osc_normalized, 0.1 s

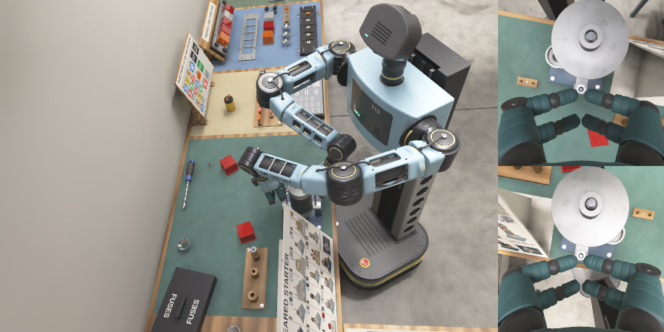R 325 42 954, 29 -10 -95, -33 -95 0, 7, tips 19 -12 109, 19 11 109, -19 9 108, -19 -9 108. L 450 -21 954, -30 9 -95, 33 94 -1, 7, tips 19 12 109, 19 -11 109, -19 -9 107, -19 9 108. Base. Camera 696 677 2124, -14 -59 -80, -89 42 -16

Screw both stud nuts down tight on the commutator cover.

[0.000, 0.000, 0.000, 0.000, 0.000, 0.000, 0.87, 0.000, 0.000, 0.000, 0.000, 0.000, 0.000, 0.000, 0.000, 0.000, 0.000, 0.000, 0.000, 0.000, 0.000, 0.000, 0.000, 0.000, 0.000, 0.87, 0.000, 0.000, 0.000, 0.000, 0.000, 0.000, 0.000, 0.000, 0.000, 0.000, 0.000, 0.000, 0.000, 0.000, 0.000]
